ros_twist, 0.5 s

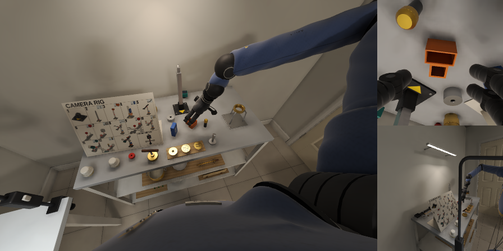R 628 -162 95, 30 26 -92, -67 75 0, 78, tips 0 -51 177, 15 50 178, -15 50 178. Base. Camera 129 -24 658, 61 -13 -78, -22 -98 0

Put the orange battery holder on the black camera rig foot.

twist: {linear: {x: -0.005, y: 0.001, z: -0.007}, angular: {x: 0.04, y: -0.04, z: -0.09}}
gripper: {position: 0.079}
thumb: {thumb_x: 0.000, thumb_y: 0.000, thumb_z: 0.000}
index: {index_x: 0.000, index_y: 0.000, index_z: 0.000}
middle: {middle_x: 0.000, middle_y: 0.000, middle_z: 0.000}
cmd_vel: {linear: {x: 0.000, y: 0.000}, angular: {z: 0.000}}
